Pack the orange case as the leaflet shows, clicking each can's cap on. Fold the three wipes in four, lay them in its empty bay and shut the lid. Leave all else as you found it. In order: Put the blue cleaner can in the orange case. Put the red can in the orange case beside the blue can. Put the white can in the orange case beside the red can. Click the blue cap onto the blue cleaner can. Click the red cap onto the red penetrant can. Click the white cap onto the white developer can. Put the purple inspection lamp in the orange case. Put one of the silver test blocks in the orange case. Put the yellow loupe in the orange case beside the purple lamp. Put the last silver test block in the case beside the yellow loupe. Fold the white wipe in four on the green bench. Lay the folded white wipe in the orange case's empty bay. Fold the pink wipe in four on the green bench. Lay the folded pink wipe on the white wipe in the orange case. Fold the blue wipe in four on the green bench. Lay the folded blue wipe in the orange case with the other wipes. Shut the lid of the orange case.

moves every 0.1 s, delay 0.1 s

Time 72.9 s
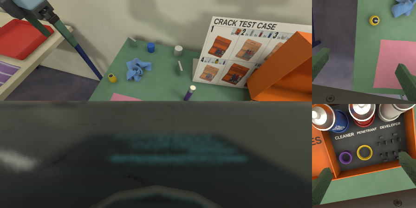C566 R676579239505599511595499469110e628529174 L422559334504600508590500457110e370521273 E500566

R488497495497500502500
hold
hold
hold
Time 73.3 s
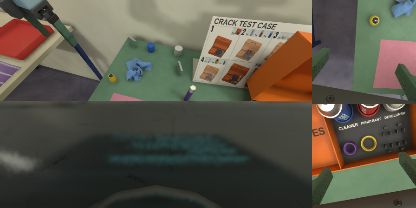C566 R671577237503600508595500469110e625528172 L422558334504600508590500457110e370520272 E500566

hold
B500500494
B500500484
B500500472
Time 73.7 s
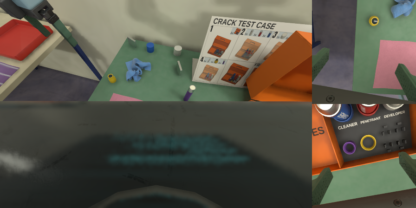C566 R671577237503600508595500469110e626528173 L422558334504600508590499457110e370520272 E500566

B500500461
B500500450
B500500441
B501500434
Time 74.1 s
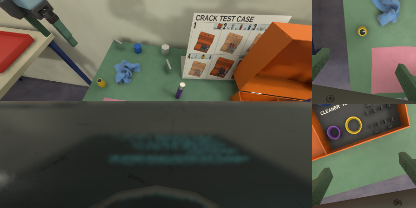C566 R671577237503600508595500469110e626528172 L422558334504600508590499457110e370520273 E500566

B501500429
B501500425
B500500422
R500500500 B500500422
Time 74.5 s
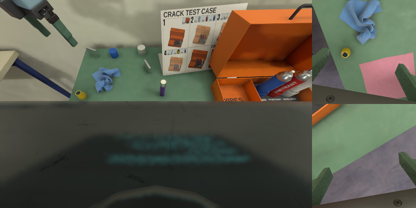C566 R671577237503600508595500469110e626528172 L422558334504600507590499457110e370520272 E500566

B500500424
B501500427
B501500431
B500500438
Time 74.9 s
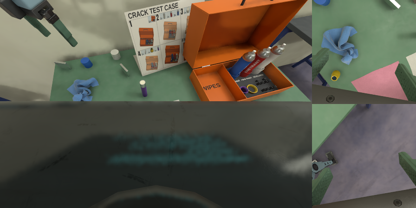C566 R671577237503600508595500469110e626528172 L422558334504600507590499457110e370520273 E500566

B500500446
B500500456
B500500466
B500500477
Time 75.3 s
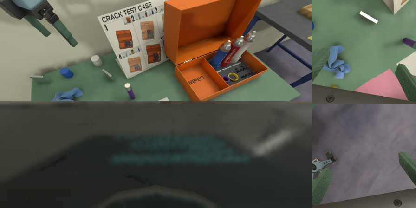C566 R671577238503600508595500469110e626528172 L422558334504600507590500457110e370520273 E500566

B500500489
hold
hold
R493501506 L497502500500498500500 B500500500
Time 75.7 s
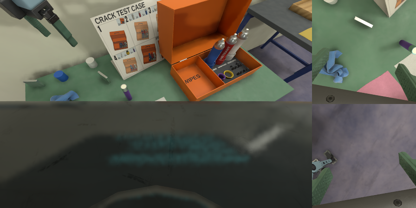C566 R671577238503600508595500469110e626528172 L422558334504600508590500457110e370520273 E500566

R486503514499499500500 L493504501500496500500
R478504522499498500500 L488507502500494500500
R471505527499497501500 L486508502499492500500
R468505530498497501500 L485508502499492500500
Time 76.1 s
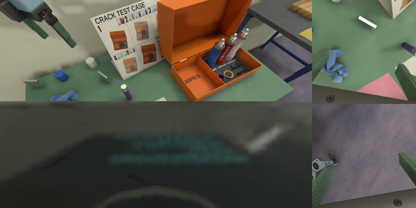C566 R664578245503600507596500471110e627527174 L418560334504600508593500464110e369522271 E500566

R469505530498498501500 L484508502500492500500
R469506530499498501500e514502520 L484509502500492500500
R468506530499497501500e515504522 L485509502500491500500
R469505530499497500500e515503526 L485509502499491501500
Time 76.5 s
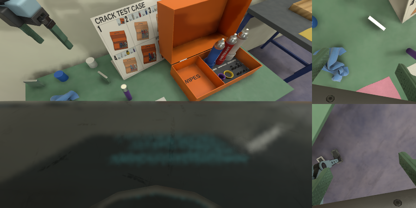C566 R649581260501600504597500475110e634527184 L410565336503600507597499477110e366524269 E500566

R469505530498497501500e515503529 L484509502499492501500
R469506531e515504532 L484509502500492500500
R468506530499498501500e515506534 L484508502500491500500
R467505528499497501500 L485508501500491500500
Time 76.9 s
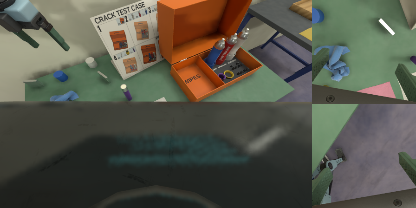C566 R636583273500600501598500479110e641529197 L404568336501600507600499490110e365526266 E500566

R467506527499496500500 L485509502500492500500
R465508523499496500500 L484509502499492500500
R462509519500495501500 L484508502499491500500
R461510517501494501500 L485508502500491500500
